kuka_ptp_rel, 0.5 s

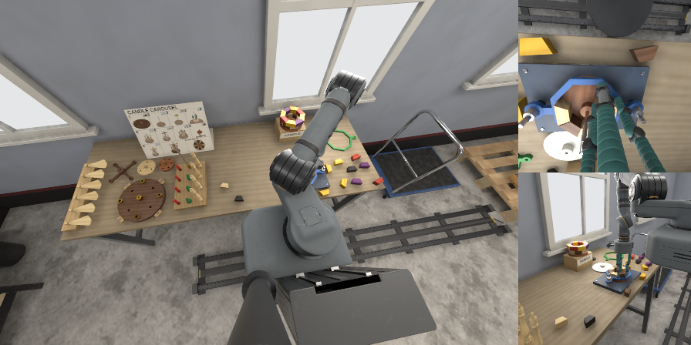R joints -11 56 64 135 6 -21 94, 376 -133 69, -1 0 -100, -71 70 1, 38. Torso joints 905. Base. Camera 3 159 939, 46 -7 -89, -16 -99 0

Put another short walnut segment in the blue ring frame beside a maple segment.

PTP_REL {A1 -0.26, A2 0.08, A3 0.98, A4 -0.56, A5 0.09, A6 -0.48, A7 0.33}
GRIP(28.4)
